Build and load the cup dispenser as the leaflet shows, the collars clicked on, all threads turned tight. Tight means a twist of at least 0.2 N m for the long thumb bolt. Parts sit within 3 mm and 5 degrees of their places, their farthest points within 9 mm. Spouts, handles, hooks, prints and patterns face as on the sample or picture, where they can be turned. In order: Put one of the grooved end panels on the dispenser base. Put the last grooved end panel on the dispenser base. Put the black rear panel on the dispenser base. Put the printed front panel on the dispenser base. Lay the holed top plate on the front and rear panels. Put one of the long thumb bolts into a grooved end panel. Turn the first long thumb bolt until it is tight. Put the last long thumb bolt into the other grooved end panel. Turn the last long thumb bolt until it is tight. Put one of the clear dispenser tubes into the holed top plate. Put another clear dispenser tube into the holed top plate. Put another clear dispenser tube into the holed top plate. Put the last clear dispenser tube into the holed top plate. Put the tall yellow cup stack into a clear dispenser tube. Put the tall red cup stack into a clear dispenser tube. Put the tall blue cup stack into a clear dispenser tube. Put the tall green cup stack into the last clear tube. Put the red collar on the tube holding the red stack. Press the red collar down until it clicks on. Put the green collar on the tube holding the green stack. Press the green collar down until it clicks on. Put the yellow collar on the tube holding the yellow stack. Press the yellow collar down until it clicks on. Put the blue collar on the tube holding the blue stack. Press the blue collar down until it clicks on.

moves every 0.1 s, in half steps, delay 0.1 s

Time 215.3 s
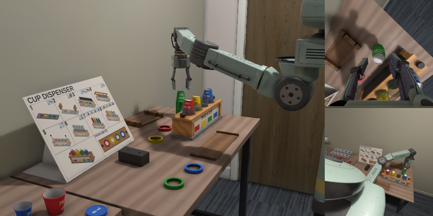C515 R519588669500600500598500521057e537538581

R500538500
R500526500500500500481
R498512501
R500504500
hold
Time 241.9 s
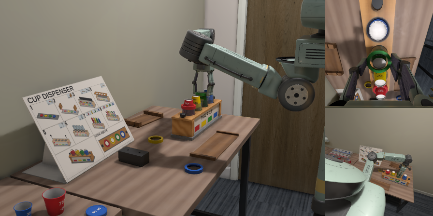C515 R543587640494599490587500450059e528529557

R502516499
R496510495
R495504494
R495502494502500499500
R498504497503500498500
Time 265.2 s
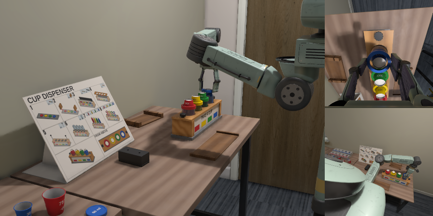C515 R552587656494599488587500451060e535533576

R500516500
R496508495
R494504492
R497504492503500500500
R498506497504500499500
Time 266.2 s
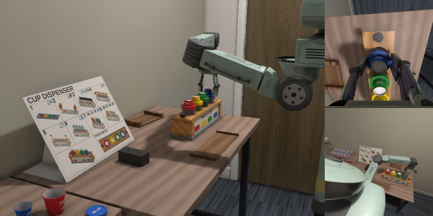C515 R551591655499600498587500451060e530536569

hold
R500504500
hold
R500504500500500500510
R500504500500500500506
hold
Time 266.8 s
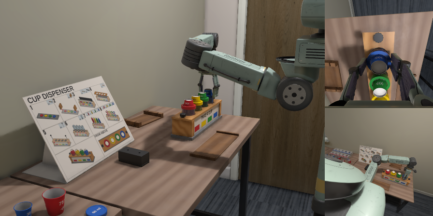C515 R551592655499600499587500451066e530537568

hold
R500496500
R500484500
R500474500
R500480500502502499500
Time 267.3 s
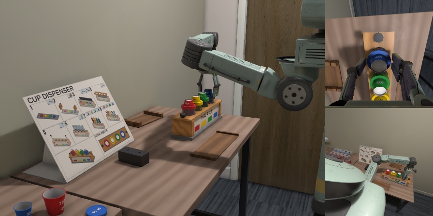C515 R551589655499600499587500451066e530535568

hold
R497502500502500499500
R500502500
R500500500500500500480
hold
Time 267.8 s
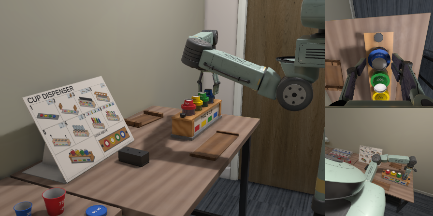C515 R551588655500600500587500450065e530535568

hold
hold
hold
hold
R500504500
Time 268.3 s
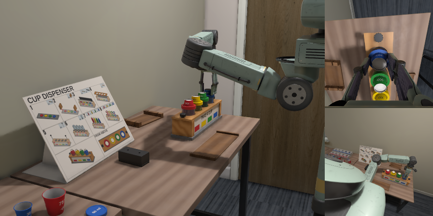C515 R551588655500600500587500450046e530535568

R500510500
R500518500
R500524500
R500530500
R500536500
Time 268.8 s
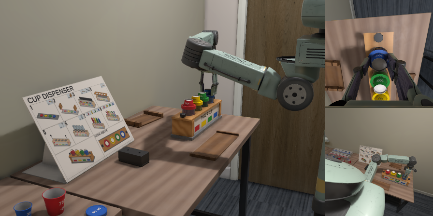C515 R551589655500600501587501450046e530536568

R497538500
hold
hold
R498524501
R498506501
R498476501
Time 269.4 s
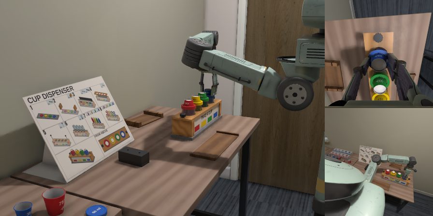C515 R551589655500600500587500450046e530536568

R502440496500500500540
R513412481500500500540
R521412465500500500540
R524428458500500500540
R522444459500500500540
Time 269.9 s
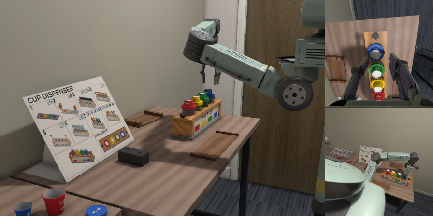C515 R554572650500600500587500450061e532526563

R518464470500500500534
R511478482
R504490492
R500498497
hold
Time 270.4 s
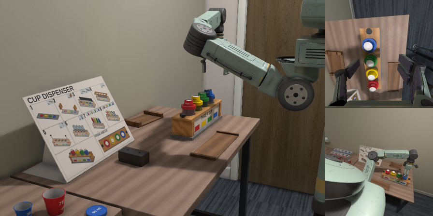C515 R557564644500600501587500450099e532523560

hold
hold
hold
hold
hold
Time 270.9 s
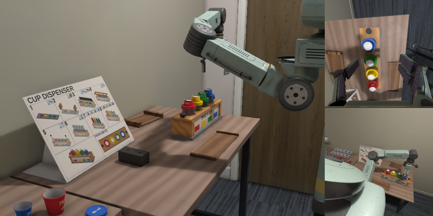C515 R557565644500600500587500450099e532523560

hold
hold
hold
hold
hold
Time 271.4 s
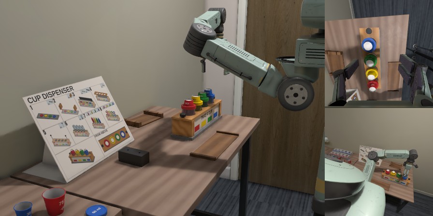C515 R557565644500600500587500450099e532523560

done
